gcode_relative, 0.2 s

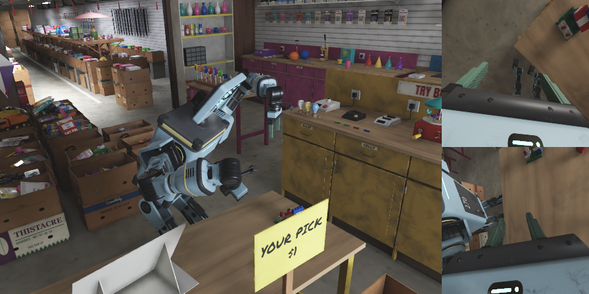R 473 -394 345, -22 62 -75, 81 -31 -49, 44. L 433 248 362, 1 0 -100, 0 -100 0, 110. Base. Camera 920 -1399 984, -41 83 -38, 90 42 -4

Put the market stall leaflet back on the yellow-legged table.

M100 (base) -19.1 -32.1 0.0
